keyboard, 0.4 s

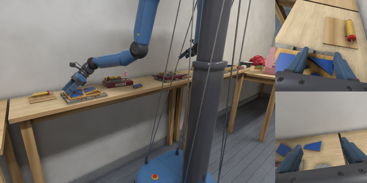R 422 154 1505, -52 57 63, 77 0 63, 94. L -411 284 887, -62 64 -45, -58 0 81, 62. Base. Camera 325, 0 31 95, 100 0 0

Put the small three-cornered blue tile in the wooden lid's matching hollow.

R> x27 L> z15
